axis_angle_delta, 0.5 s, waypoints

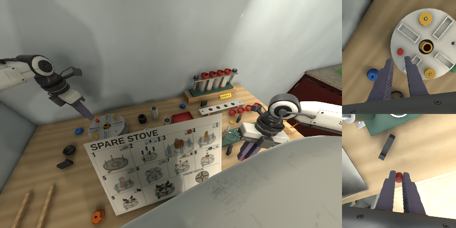R 183 -384 885, -16 13 -98, -60 -80 -1, 15. L 629 187 948, 6 -7 -100, -79 -62 -1, 25. Base. Head -24 49. Camera 141 -32 1368, 60 -27 -75, -41 -91 0

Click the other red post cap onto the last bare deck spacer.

right position: 4.9 0.7 10.3; rotation: -0.03 0.17 -0.98 3.6; gripper: 0.0
left position: -5.2 10.7 0.8; rotation: 0.73 0.68 0.02 3.9; gripper: 6.6
base: 0.0 0.0 0.0
